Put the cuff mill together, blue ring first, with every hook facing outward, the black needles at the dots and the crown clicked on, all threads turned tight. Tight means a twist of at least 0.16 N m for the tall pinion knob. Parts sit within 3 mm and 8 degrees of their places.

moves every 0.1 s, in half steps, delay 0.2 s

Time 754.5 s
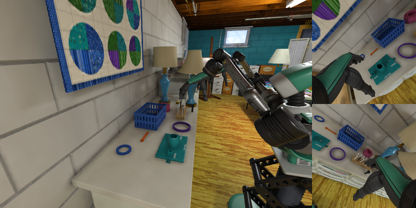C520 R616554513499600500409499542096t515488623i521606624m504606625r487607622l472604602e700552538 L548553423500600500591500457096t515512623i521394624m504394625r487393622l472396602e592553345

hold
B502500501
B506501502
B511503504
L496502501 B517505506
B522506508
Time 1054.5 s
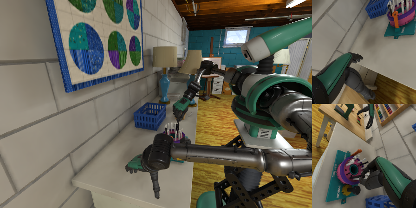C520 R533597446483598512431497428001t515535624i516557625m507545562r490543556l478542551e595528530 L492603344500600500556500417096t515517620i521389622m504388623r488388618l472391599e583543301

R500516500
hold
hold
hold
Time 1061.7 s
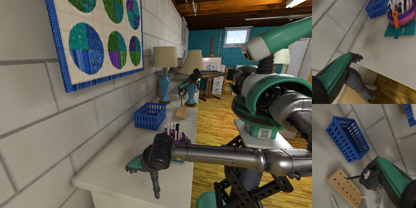C520 R551580528500595531400498504001t515535624i516557626m506545563r490543556l478542551e655541547 L492603344500600500556500417096t515517620i521389622m504388623r488388618l472391599e583543301

R476468349500478500500
R477482343499478498500
R475490345498480501500e380434471
R475496345498478501500e377436456
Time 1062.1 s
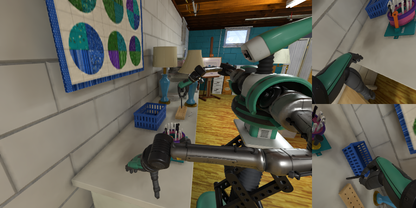C520 R547574500496595531401499490001t515535624i516557626m506545563r490543556l478542551e634529547 L492603344500600500556500417096t515517620i521389622m504388623r488388618l472391599e583543301

R475498345498478501500e376440440
R475500345498478501500t502512496e377454427
R475500352497480502500e387466418
R478502362497480502500e403478416
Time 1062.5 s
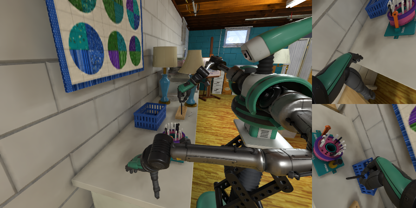C520 R541574467490595530403498475001t515535624i516557626m506545563r490543556l478542551e608516534 L492603344500600500556500417096t515517620i521389622m504388623r488388618l472391599e583543301

R482514389497484502500e424490426
R488536423498490501500
R492554460498494501500
R495562486
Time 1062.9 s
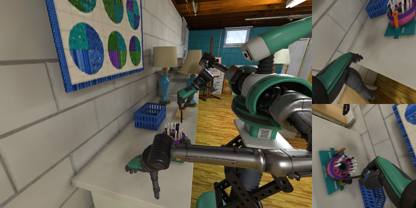C520 R537577443487595528407498464001t515536624i516557626m506545563r490543556l478542551e591513519 L492604344500600500556500417096t515517620i521389622m504388623r488388618l472391599e583543301

R500554500
R501536502
R501516502
R500504500
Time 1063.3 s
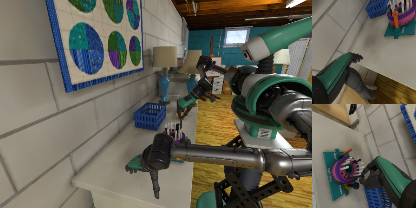C520 R537589441486595527407497463001t515536624i516557626m506545563r490543556l478542551e586519517 L492603344500600500556500417096t515517620i521389622m504388623r488388618l472391599e583543301

hold
hold
hold
Rt503511497
hold
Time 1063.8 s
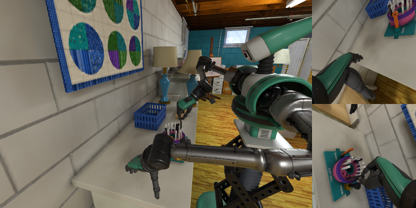C520 R537589441486595527407497463001t515536624i516557626m506545563r490543556l478542551e586519517 L492603344500600500556500417096t515517620i521389622m504388623r488388618l472391599e583543301

hold
R497502499495504503500
R497506499490510507500e499506503
R497510499492508506500
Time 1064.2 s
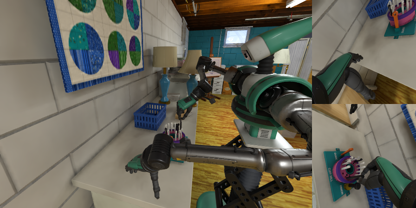C520 R536589441485596525406495465001t517535624i516557626m506545563r490543556l478542551e586519517 L492603344500600500556500417096t515517620i521389622m504388623r488388618l472391599e583543301

R498512501497504502500
R500512500
R500512500
R500512500
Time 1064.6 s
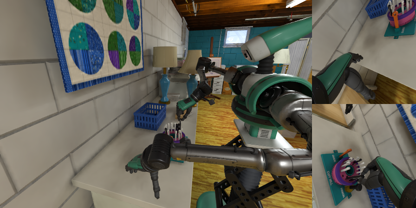C520 R536591441484596523406492468001t516535624i516557626m506545563r490543556l478542551e586521517 L492603344500600500556500417096t515517620i521389622m504388623r488388618l472391599e583543301

hold
R501506502
Rt500511496
R503504501
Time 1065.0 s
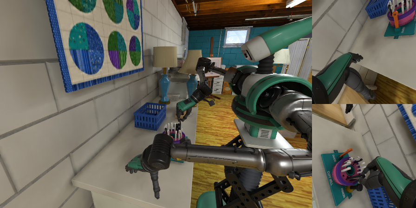C520 R536592441484596523406492468001t517535624i516557626m506545563r490543556l478542551e586521517 L492603344500600500556500417096t515517620i521389622m504388623r488388618l472391599e583543301

R501494502
R500486500
R500484500
R500488500
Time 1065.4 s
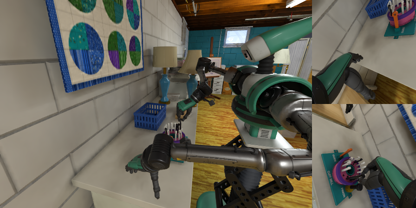C520 R536591441484596523405492468001t516535624i516557626m506545563r490543556l478542551e586521517 L492603344500600500556500417096t515517620i521389622m504388623r488388618l472391599e583543301

hold
hold
hold
hold
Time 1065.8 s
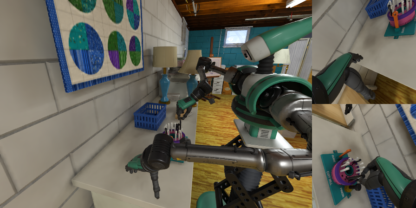C520 R536589441484596523406492468001t516535624i516557626m506545563r490543556l478542551e586520517 L492603344500600500556500417096t515517620i521389622m504388623r488388618l472391599e583543301

hold
R504504499498498501500
R507510500
R507512500498498501500
R503512501
R501510502e499500498
R498508501e499498498
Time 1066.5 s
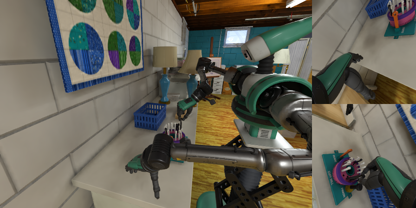C520 R537591441483596522406491467001t516535624i516557626m506545563r490543556l478542551e586522518 L492603344500600500556500417096t515517620i521389622m504388623r488388618l472391599e583543301

hold
hold
hold
R500516500
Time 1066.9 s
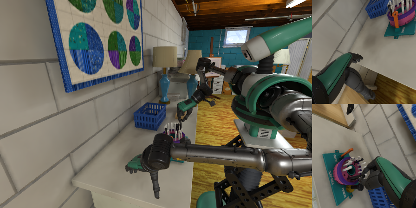C520 R537593441483596522406491467001t516535624i516557626m506545563r490543556l478542551e586521518 L492603344500600500556500417096t515517620i521389622m504388623r488388618l472391599e583543301

R500532500
R500538500
R502534499
R503526501
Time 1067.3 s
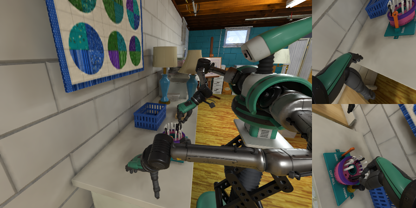C520 R536597441483596522406491467001t516535624i516557626m506545563r490543556l478542551e585524517 L492603344500600500556500417096t515517620i521389622m504388623r488388618l472391599e583543301

R501516502
hold
hold
R500500500
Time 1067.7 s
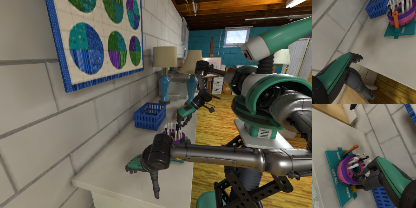C520 R537602441483596522406491467001t516535624i516557626m506545563r490543556l478542551e584527517 L492603344500600500556500417096t515517620i521389622m504388623r488388618l472391599e583543301

hold
Rt500508498i501491497
R500498500t500503499i500497499
Rt500499500i500501500
Rt500499500
R500494500t500498500i500502500
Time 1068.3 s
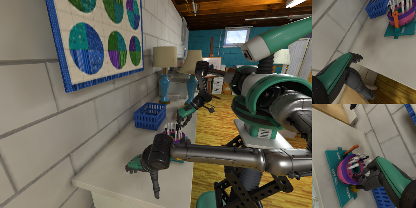C520 R536602441483596522406491467003t516534624i516558626m506545563r490543556l478542551e584527517 L492603344500600500556500417096t515517620i521389622m504388623r488388618l472391599e583543301

R500474500t500498500i500502500e507482503
R502456503t500497500i499503500e513470505
R505452521500502500500t500498500i499504500m500499503r500498502l500499502e525470519
R507460541503504501500m500498504r500499504l500499503
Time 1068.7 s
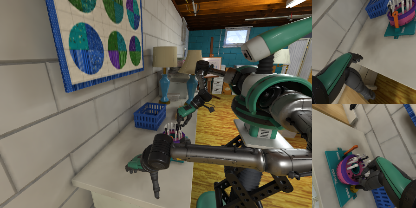C520 R536598441483596522406491467006t516532624i516560626m506545563r490543556l478542551e585524517 L492604344500600500556500417096t515517620i521389622m504388623r488388618l472391599e583543301

R512480574504510499500i500501500m500499507r500497504l501498505
R518498604504514499500r500499506l501499503
R520510624504514499500t499500500m500500503r500499503l501498503e587510576
R522512631506516498500m500500502r500500502l501499503e596514572
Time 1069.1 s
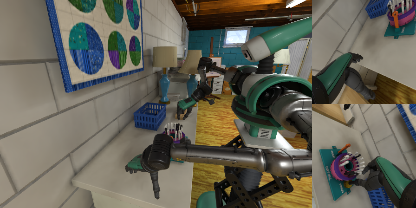C520 R539592452484596525405491471008t516531624i515563626m507543569r490540560l478540555e595522528 L492603344500600500556500417096t515517620i521389622m504388623r488388618l472391599e583543301

R523512632506516498500m500500502r500500502e606522565
R523512632506516498500m500500502e613530558
R522510631506516498500m500500502r500500502l500500502e616544549
R520510632506518498500m500500502r500500502e615554537
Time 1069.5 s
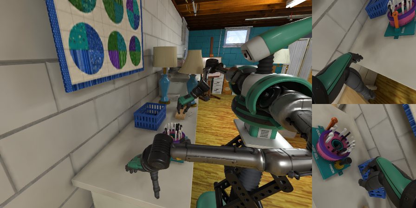C520 R544595484488595530402493483008t515530624i516563626m507543572r490540564l479539558e618526543 L492604344500600500556500417096t515517620i521389622m504388623r488388618l472391599e583543301

R522512633505518497500l500500501
R520512632505516497500
R520510632506516498500
R522512633506518498500
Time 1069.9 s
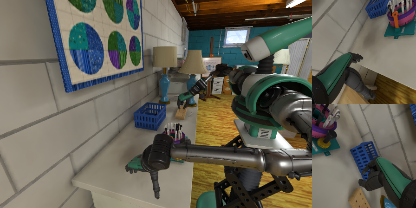C520 R549597511494594534400495495008t515531624i516563626m507543574r490540566l478539560e643538548 L492603344500600500556500417096t515517620i521389622m504388623r488388618l472391599e583543301

R522512633506518498500
R522512633506516498500
R520510632506516498500
R520512632505516497500
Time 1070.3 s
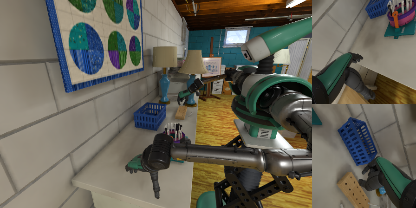C520 R554600540499593538400497507008t515531624i516563626m507543574r490540566l478539560e659545546 L492603344500600500556500417096t515517620i521389622m504388623r488388618l472391599e583543301

R519510633505518497500
R520510632505518497500
R520510627506516498500
R520510617506514498500
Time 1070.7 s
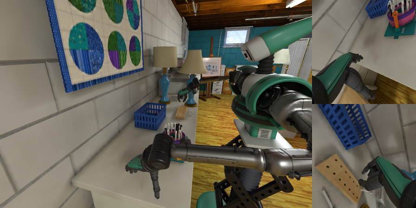C520 R559602568507591540402499519008t515531624i516563626m507543574r490540566l478539560e663547545 L492603344500600500556500417096t515517620i521389622m504388623r488388618l472391599e583543301

R515506592506510498500
R510504564503508498500
R505502538
R501500519
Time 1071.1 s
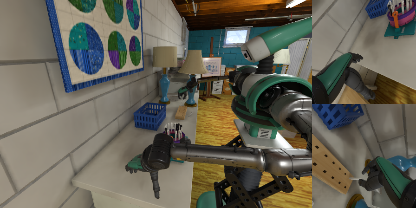C520 R563604586511590542404500527008t515531624i516563626m507543574r490540566l478539560e662546546 L492603344500600500556500417096t515517620i521389622m504388623r488388618l472391599e583543301

R500500507501502502500
hold
hold
hold
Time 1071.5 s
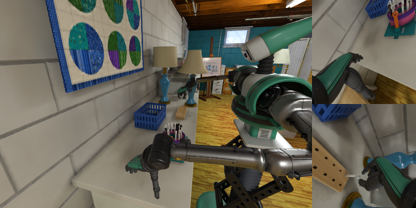C520 R563604591512590542404499529008t515531624i516563626m507543574r490540566l478539560e662546546 L492603344500600500556500417096t515517620i521389622m504388623r488388618l472391599e583543301

hold
R502514499
R502528499
R502530499
R500520500
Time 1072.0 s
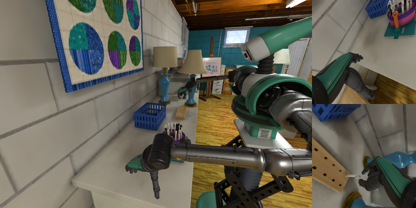C520 R563607590512590542404499529008t515531624i516563626m507543574r490540566l478539560e661546546 L492603344500600500556500417096t515517620i521389622m504388623r488388618l472391599e583543301

hold
R500502500
hold
hold
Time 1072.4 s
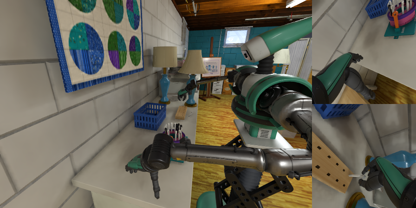C520 R563610590512590542404499529008t515531624i516563626m507543574r490540566l478539560e661546546 L492603344500600500556500417096t515517620i521389622m504388623r488388618l472391599e583543301

Rt500505500i500494500
hold
Rt500505500i500493500
Rt500501500
Rt500504499i501493498r500500499l500500499
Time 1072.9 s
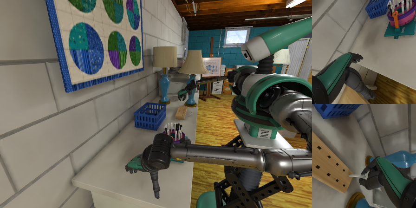C520 R563610590512590542404499529002t515534625i516559626m507543574r490540566l478539560e661546546 L492603344500600500556500417096t515517620i521389622m504388623r488388618l472391599e583543301

Rt501510497i502490496m500500497r500500497l501500497
Rt501514495i502488495
Rt502513495m500500497r500500497l501501497
Rt501514496i502487496m500500497r500500497l501501497
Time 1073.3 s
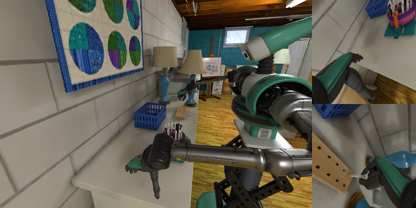C520 R563610590512590542404499529000t515535624i516557626m507543571r490540563l479539557e661546546 L492603344500600500556500417096t515517620i521389622m504388623r488388618l472391599e583543301

Rt501513496m500500497
Rm500500497r500500497l500500498
hold
R500490500i502486495m500500497r500501497l500500498
R500472500
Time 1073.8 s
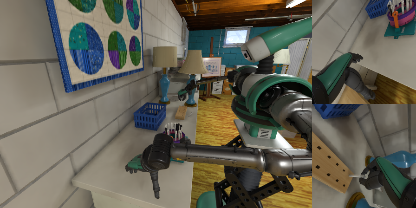C520 R563610590512590542404499529000t515535624i516557626m507543568r490540560l479540554e661546546 L492603344500600500556500417096t515517620i521389622m504388623r488388618l472391599e583543301

R501454497m500500497r500501498l500501498
R500444493
R496444473
R491454441500498500500m500501498r500501499l500501499
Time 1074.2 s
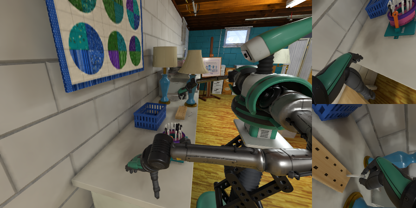C520 R563603590512590542404499529000t515535624i516557626m507543565r490541557l478540552e662546545 L492603344500600500556500417096t515517620i521389622m504388623r488388618l472391599e583543301

R486460405502496499500e502504496
R480458376502494499500e496502501
R475454359500494500500t502512496m500501500r499502499e480494506
R477454353497494499500
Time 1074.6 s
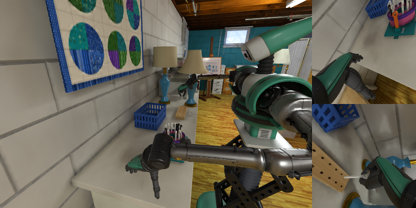C520 R560592572511590543403499526000t514535624i516557626m507544563r490542556l478542551e663546545 L492603344500600500556500417096t515517620i521389622m504388623r488388618l472391599e583543301

R477454351499494498500
R477454351500494500500
R474458350500494500500e416452509
R474460350497494499500e397440503
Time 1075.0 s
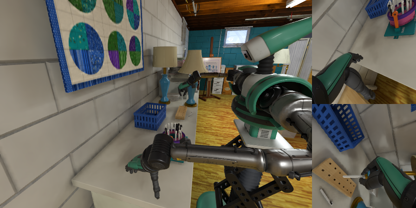C520 R556584545509590543403499522001t515535624i516557626m507545563r490543555l478542551e654541548 L492603344500600500556500417096t515517620i521389622m504388623r488388618l472391599e583543301

R476464349499494498500e382432491
R476474346500494500500e369432476
R476482346500494500500e362434459
R476490346498494501500e360438438
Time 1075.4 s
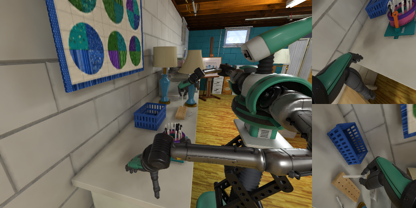C520 R550575509506590544402498518001t515535624i516557626m507545563r490543555l478542551e630528546 L492603344500600500556500417096t515517620i521389622m504388623r488388618l472391599e583543301

R476496346498494501500e362450420
R475498345498492501500e368462404
R475500345499492498500e378472390
R475500345500492500500e391478378
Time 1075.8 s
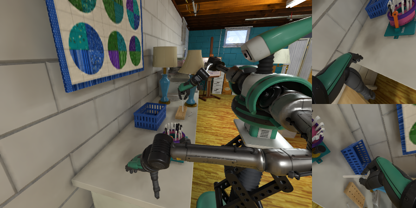C520 R545574481504590544401497514001t515535624i516557626m507545563r490543555l478542551e601517530 L492604344500600500556500417096t515517620i521389622m504388623r488388618l472391599e583543301

R479502349498494501500e411486374
R481504360498494501500
R484516389498494501500
R489538425
